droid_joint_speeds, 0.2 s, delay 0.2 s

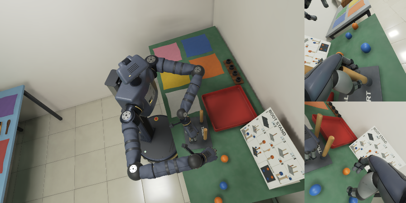R joints 101 64 -96 92 113 -61 -31, 562 -296 253, 0 0 -100, 58 81 0, 45, tips 15 17 124, 24 77 125, 6 77 125, -10 40 66, -21 39 60. L joints 86 4 -106 104 -135 61 -105, 425 -150 94, 0 -1 -100, -76 65 0, 16, tips 16 -30 124, 24 -61 125, 6 -62 125, -10 -43 56, -22 -42 51. Torso joints 698. Base. Camera 599 -632 1489, -33 43 -84, 93 31 -21

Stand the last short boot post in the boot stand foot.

[0.00, 0.00, 0.00, 0.00, 0.00, 0.00, 0.00, 0.54, 0.000, 0.000, 0.000, 0.000, 0.000, 0.000, 0.000, 0.000, 0.000, 0.000, 0.000, 0.000, 0.000, 0.000, 0.000, -0.04, -0.01, -0.03, -0.04, -0.05, -0.03, 0.01, 0.99, 0.000, 0.000, 0.000, 0.000, 0.000, 0.000, 0.000, 0.000, 0.000, 0.000, 0.000, 0.000, 0.000, 0.000, 0.000, 0.000, 0.000, 0.000, 0.00]
